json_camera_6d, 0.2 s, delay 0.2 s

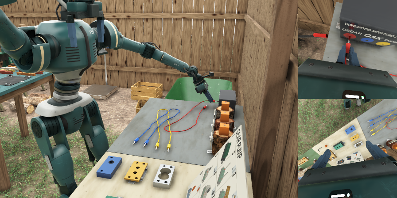R -200 -191 884, 1 94 35, 56 -29 78, 110. L 379 5 1644, 56 82 13, -27 33 -90, 12. Base. Camera 626, -1 -94 -35
{"right": {"position": [-0.200, -0.191, 0.884], "rotation": [-0.829, -0.187, 0.528, 0.560, -0.291, 0.776], "gripper": 0.110}, "left": {"position": [0.379, 0.005, 1.644], "rotation": [0.784, -0.467, -0.409, -0.274, 0.330, -0.903], "gripper": 0.012}, "base": [0.000, 0.000, 0.000]}

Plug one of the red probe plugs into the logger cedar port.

{"right": {"position": [-0.200, -0.191, 0.884], "rotation": [-0.829, -0.187, 0.528, 0.560, -0.292, 0.776], "gripper": 0.110}, "left": {"position": [0.396, 0.006, 1.639], "rotation": [0.783, -0.468, -0.409, -0.276, 0.329, -0.903], "gripper": 0.000}, "base": [0.000, 0.000, 0.000]}
